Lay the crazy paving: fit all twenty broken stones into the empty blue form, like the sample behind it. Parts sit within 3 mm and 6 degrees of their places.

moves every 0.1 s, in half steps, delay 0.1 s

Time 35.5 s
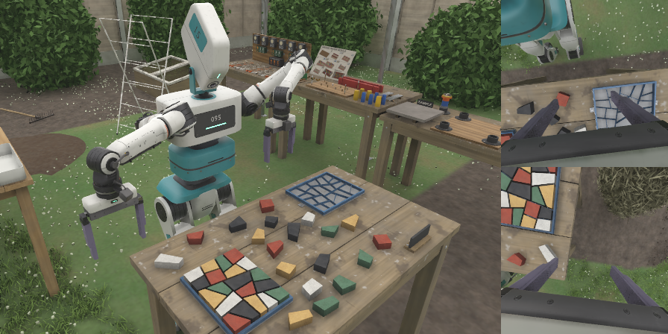C528 R406674458500600500424500435128e443602523 L529674602500600500576500565128e555589670

hold
L502500501
L507498503500498500500
L517498507499494497500
L527496514497492497500e496504529
L535496520497490497500e495504537
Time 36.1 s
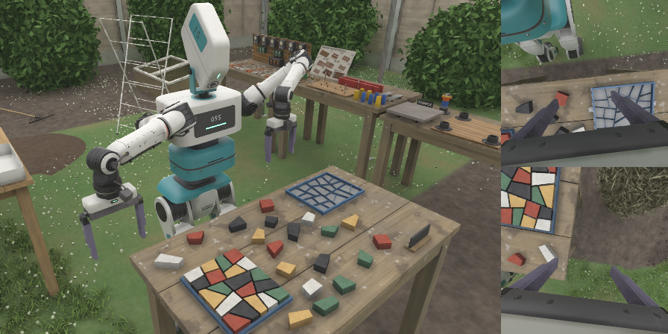C528 R406674457500600500424500435128e443602523 L531674602501600500574500567128e555590671

L543494525497486497500e494510543
L549496532498484495500e494516550
L551498538497482497500e493522556
L549500543496482498500e491528561
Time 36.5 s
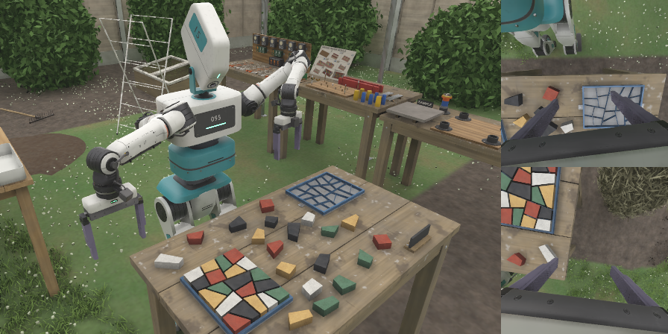C528 R406675458500600500424500435128e443602523 L540673608503600498568499574128e554592682

L547504547498482499500e494538565
L541510546497482501500e494548563
L535518546496484505500e493556560
L526524542495486507500e496564555
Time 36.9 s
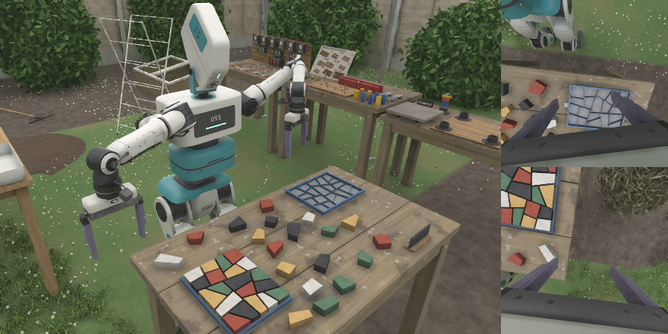C528 R406674458500600500424500435128e442602523 L550674617503600495557502582128e553601696

L514532534496490509500e501574544
L502538525496494509500e504580532
L492542514495500511500e506584522
L482544501497506512500e514584504
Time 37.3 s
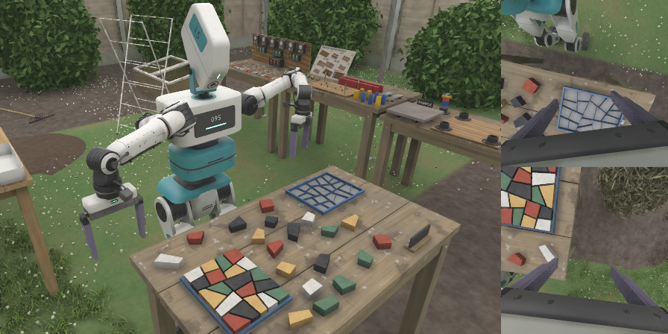C528 R406674458500600500424500435128e442602523 L553681625497600491550510586128e553618706

L474546491497510512500e520588489
Re500498500 L468544479498514510500e520588478
L463538471497520507500e523580462
L457536459498528506500e529578447
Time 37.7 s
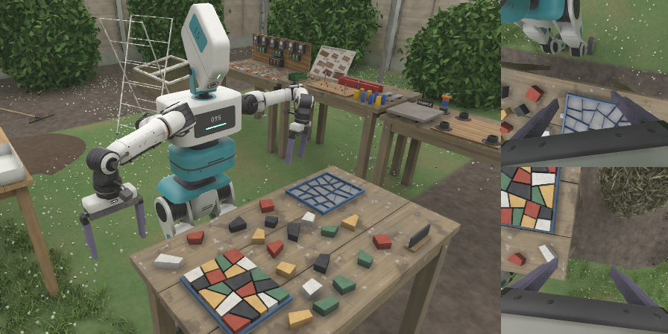C528 R406674458500600500424500435128e442602523 L549689624488599488553516583128e556637705

L456530457500530504500e530566435
L458522460500530500500e526548431
L460518461500532496500e524538430
L464512463501532492500e524526425
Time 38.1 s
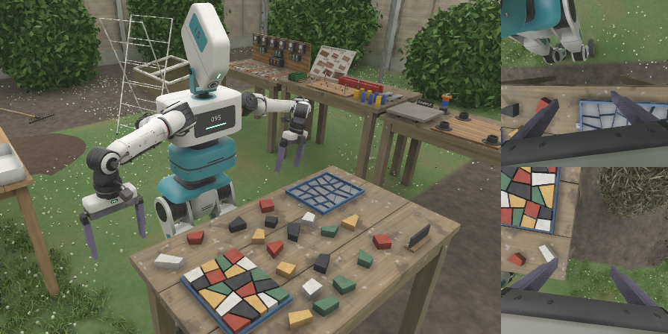C528 R406674457500600500424500435128e443602523 L539697614482598491570519569128e562651692

L469508465502530490500e522512424
L476506470503528488500e519506432
L481504474503526488500e514502437
L484500478503524488500e512496442
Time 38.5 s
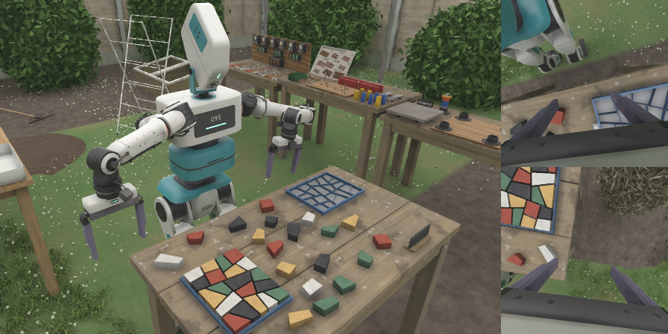C528 R406674458500600500424500435128e443602523 L532699607488599496585512551128e567655676

L488500482500520489500e506494455
L491500485500516489500e505494463
L493498491501512492500e505492469
L496498494502508494500e503492477
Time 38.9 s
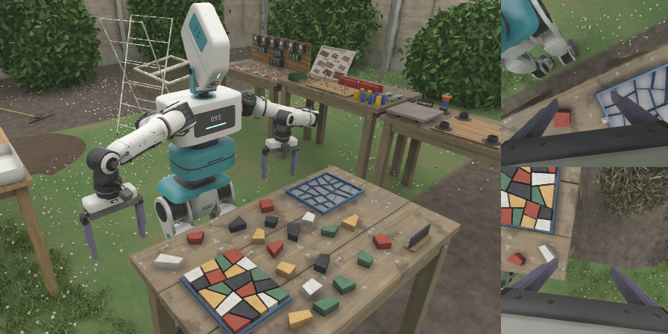C528 R406674457500600500424500435128e443602523 L530699603496600499592504538128e569654665

L500500496502506496500
L501500498
hold
hold
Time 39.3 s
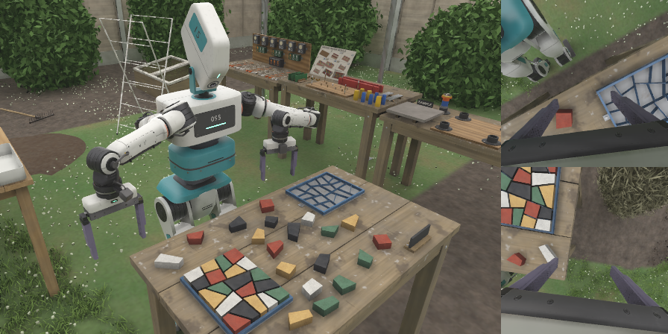C528 R406674457500600500424500435128e443602523 L529699602500600500595500533128e569653661

L492504483500502500460e505492485
L480508465500506500460e506484461
L470514443500508500460e501482433
L464518428499512502460e495480417
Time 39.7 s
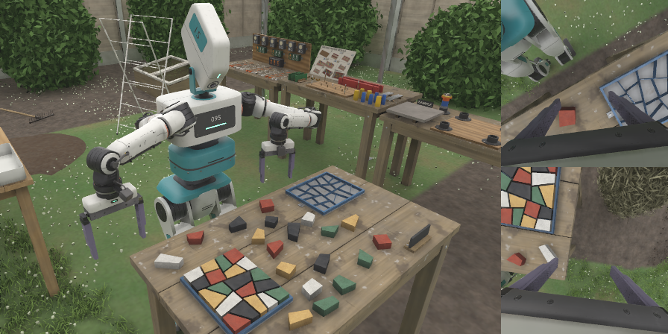C528 R406674458500600500424500435128e442602523 L526700597500600500595500530107e570651657

L460524422497514501475e489484415
L460528422498514499500e481500413
L468530438498510499500e480512435
L479528458497506501500
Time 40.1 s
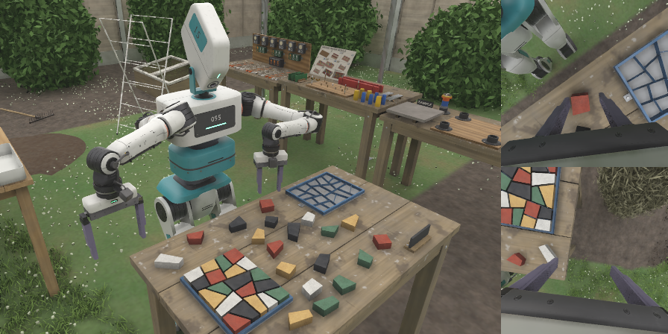C528 R406674458500600500424500435128e443602523 L518706580500600500598500520071e567649638

L489524480
L496520494
L500512500500500500500
hold
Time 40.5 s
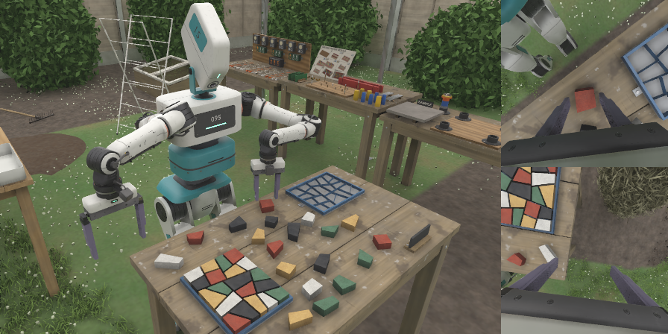C528 R406674458500600500424500435128e443602523 L516711576500600500598500519071e565651633

hold
hold
L502510501
L502522501
L501524503
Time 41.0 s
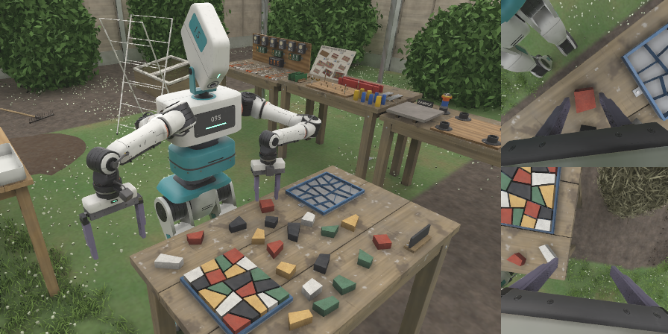C528 R406674458500600500424500435128e442602523 L516711576500600500598500519071e565652633

L500518500
L500510500
hold
hold
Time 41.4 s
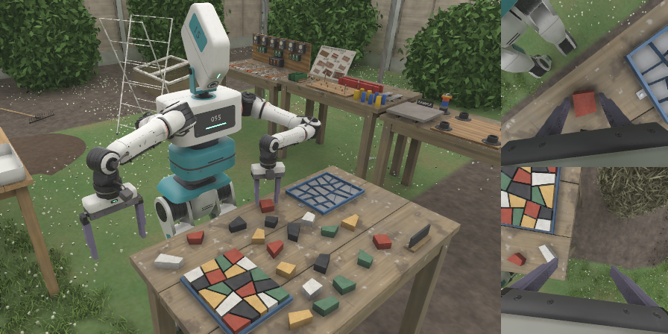C528 R406674458500600500424500435128e442602523 L516715577500600500598500519071e565654634

hold
L500500500500500500460
L500500500500500500460
L500500500500500500460
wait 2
L500500500500500500460
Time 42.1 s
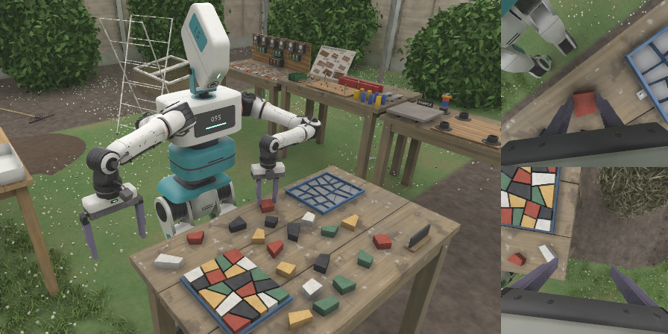C528 R406674458500600500424500435128e442602523 L516716577500600500598500519052e565654634

L500500500500500500490
L500500500500500500490
L500486500500500500490
L500464500
L508446506500486500500
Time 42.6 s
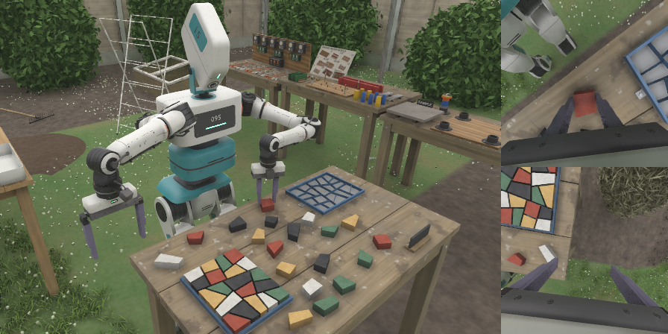C528 R406674458500600500424500435128e442602523 L516714577500600500598500519052e565654634

L523440517500458500500
L538448527500434500500
L547466533500420500500
L548484534500414500500
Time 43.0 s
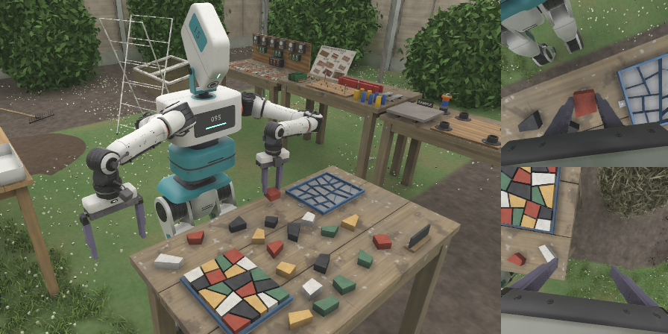C528 R406674457500600500424500435128e442602523 L521703580500600500589500545052e567648638

L548494536502412501500
L549498537500412500500
L549498537500412500500
L549498537500412500500
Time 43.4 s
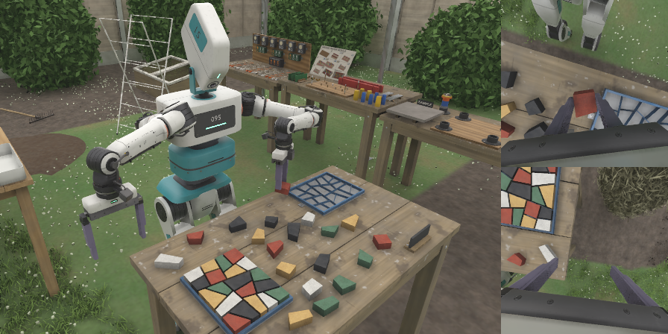C528 R406674457500600500424500435128e442602523 L533701589500600499535501594052e570647651

L548500536500412500500
L548502536500414500500
L547502533500416500500
L542506529502426501500
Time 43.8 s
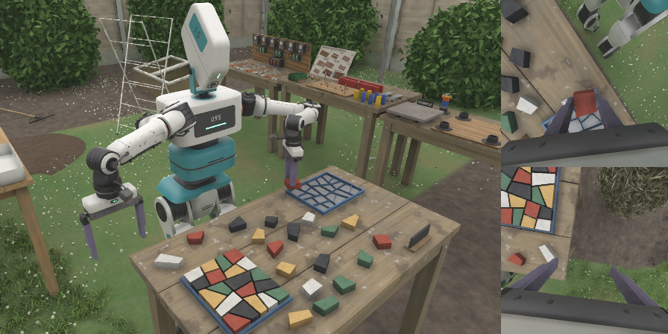C528 R406674458500600500424500435128e442602523 L543701597500600499471501596052e570647665

L532508522502442501500
L520512515501464498500
L508516506501484498500
L502512501
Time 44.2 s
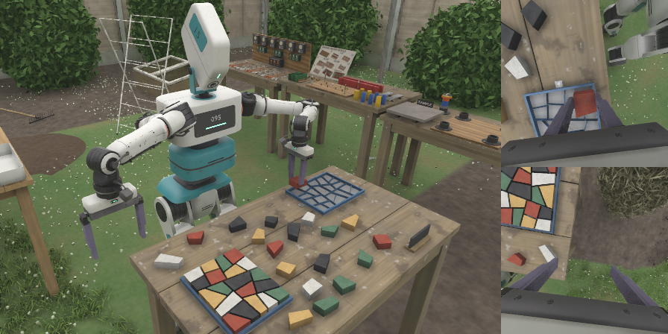C528 R406674458500600500424500435128e442602523 L549704601500600500438500578052e569646673

L500504500
hold
hold
L499506497
L498516495500498500500
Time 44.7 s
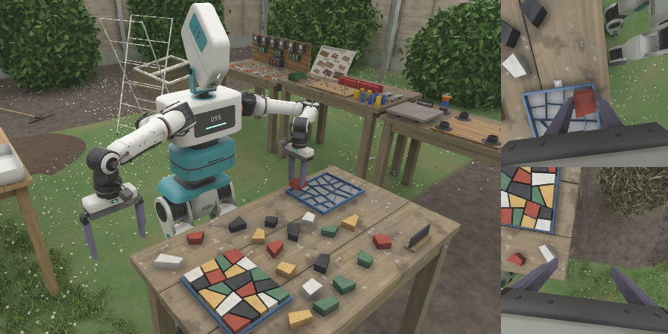C528 R406674458500600500424500435128e442602523 L549705601500600500437500578052e569647673

L497530497
L498540499e499506506
L500534500
L500518500
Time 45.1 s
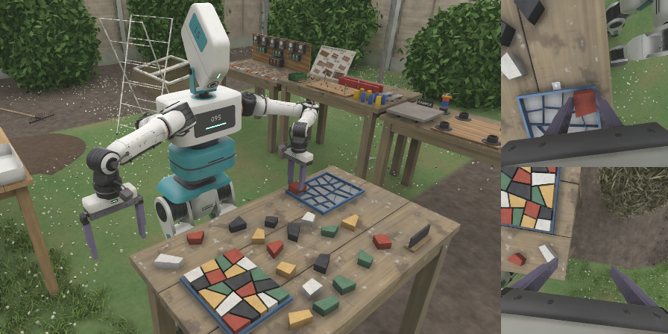C528 R406674458500600500424500435128e442602523 L549711600500600500436500577052e569648673

L500508500
hold
hold
L500500500499500502510
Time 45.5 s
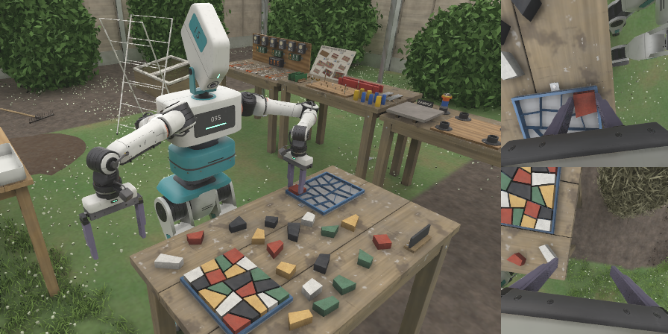C528 R406674458500600500424500435128e442602523 L549714600500600500436500577052e569649673

hold
hold
hold
hold
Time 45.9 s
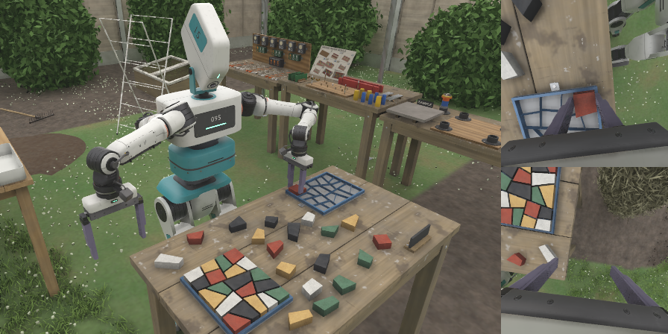C528 R406674458500600500424500435128e442602523 L549714600500600500436500577060e569649673

hold
L500498500
L500486500
L500472500
L500466500
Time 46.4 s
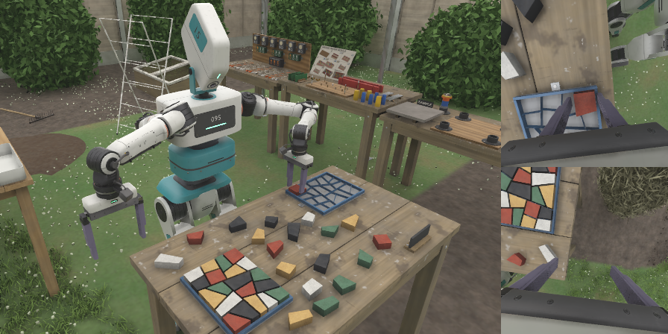C528 R406674458500600500424500435128e442602523 L549712600499600500436500577062e569649673

L500466500
L500480500
hold
L500500500
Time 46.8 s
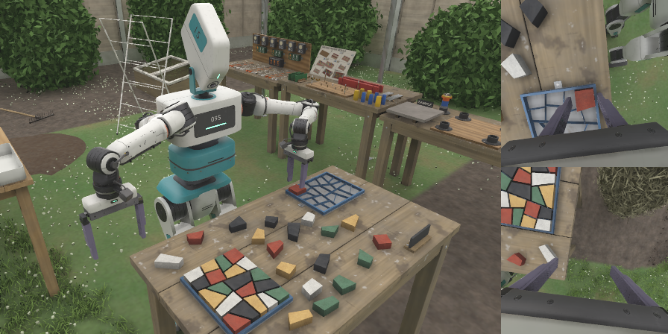C528 R406674458500600500424500435128e442602523 L549707600499600500436500577062e569647673

hold
B500500499
B504500491
B510500477
R499502497 B517499460
L500500496 B523499446
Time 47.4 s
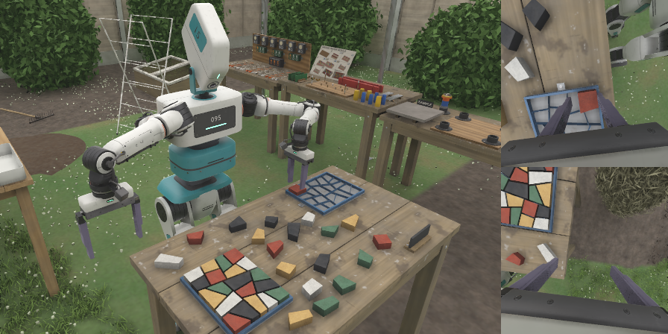C528 R403674458500600500423500436128e440602522 L549706598499600500438500578062e572647667

R496502498 B527499437
R497500501 B529498432
B529498432
B527498437
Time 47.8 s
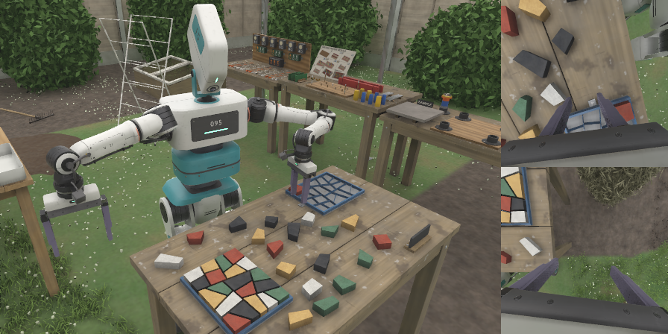C528 R377674458500600500412500452128e427602514 L548707567499600500454500589062e583647633

L500500500 B523499446
B518499458
R502500501 L501500503498500499500 B511500474
B504500490
